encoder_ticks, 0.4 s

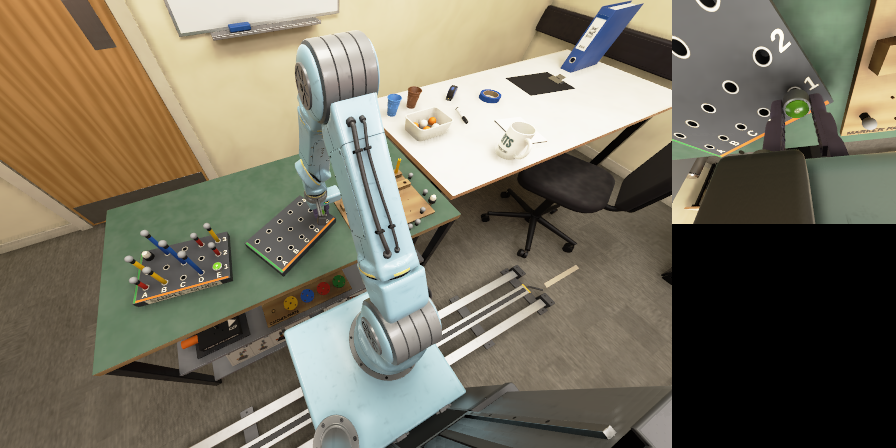R joints 0 36 -1 123 -6 24 -7, 482 -6 56, 1 0 -100, 1 -100 0, 26. Torso joints 481. Camera 5 153 698, 52 -25 -81, -43 -90 0
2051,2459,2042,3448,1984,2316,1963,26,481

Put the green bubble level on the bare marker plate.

2051,2479,2042,3449,1991,2292,1970,0,481
